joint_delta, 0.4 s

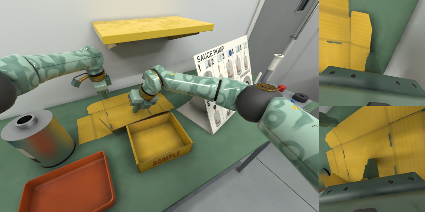R joints 97 8 -90 68 -109 66 -161, 625 71 17, 21 47 -86, 41 -84 -35, 0. L joints 111 16 -118 44 131 -83 -17, 715 222 31, 18 5 -98, 90 38 19, 0. Torso joints 230. Base. Camera 197 -7 411, 75 -5 -66, -7 -100 0

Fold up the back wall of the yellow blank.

R492493496488501499494500 L546646543728471612511501 B500500500
